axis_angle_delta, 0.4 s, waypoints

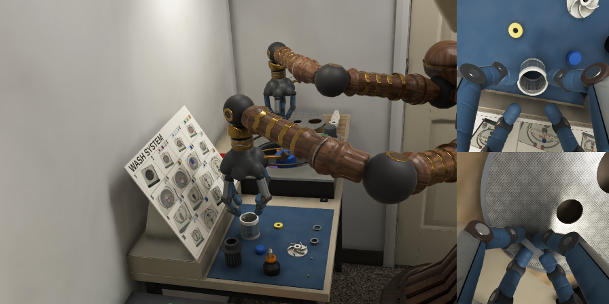R 681 -415 917, 0 0 -100, 10 100 0, 36, tips 0 -28 179, 13 0 179, 0 27 179, -14 1 179. L 716 354 966, 0 0 -100, -78 63 0, 59, tips 0 39 179, 40 0 179, 0 -39 179, -39 0 179. Camera 507 1494 1679, 19 -88 -43, -98 -17 -10

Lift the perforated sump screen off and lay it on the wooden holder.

right position: 0.0 0.0 -0.1; gripper: 4.4; thumb: 0.0 -0.7 -0.1; index: 0.9 0.0 -0.1; middle: 0.0 0.7 -0.1; ring: -0.9 0.0 -0.1
left position: 0.0 0.0 0.0; gripper: 5.9; thumb: 0.0 0.0 0.0; index: 0.1 -0.1 0.0; middle: 0.0 0.0 0.0; ring: 0.0 0.0 0.0
